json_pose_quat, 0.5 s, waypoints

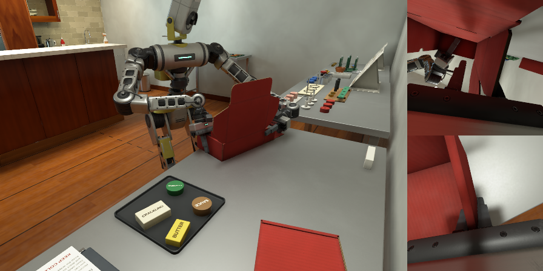R 485 -104 820, 36 3 -93, 7 -100 0, 10. L 542 150 862, 7 -96 -26, 100 8 -4, 34. Base. Camera 1248 -605 1301, -77 48 -42, 53 85 -1
{"right": {"position": [0.485, -0.104, 0.820], "rotation": [0.007, -0.983, -0.036, -0.182], "gripper": 0.010}, "left": {"position": [0.542, 0.150, 0.862], "rotation": [0.436, 0.527, 0.592, -0.426], "gripper": 0.034}, "base": [0.000, 0.000, 0.000]}

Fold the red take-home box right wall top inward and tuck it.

{"right": {"position": [0.487, -0.120, 0.818], "rotation": [0.009, -0.981, -0.030, -0.192], "gripper": 0.000}, "left": {"position": [0.545, 0.166, 0.861], "rotation": [0.430, 0.539, 0.597, -0.409], "gripper": 0.030}}
